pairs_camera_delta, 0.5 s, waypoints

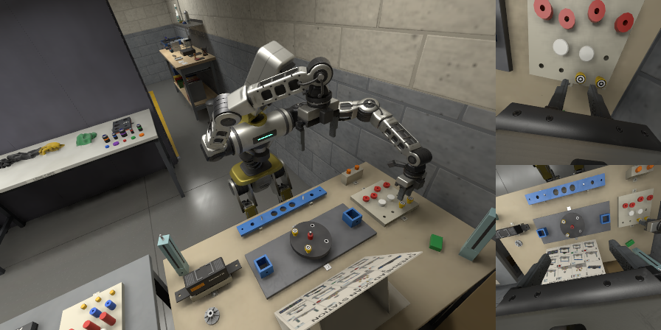R 219 -80 721, 16 77 61, 89 -38 26, 110. L 681 132 997, 15 77 61, 89 -37 25, 37. Base. Camera 1685, -16 -77 -61

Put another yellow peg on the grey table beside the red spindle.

L: position x=+14 y=+43 z=+35 rotation rx=+0.2 ry=+0.3 rz=-0.1
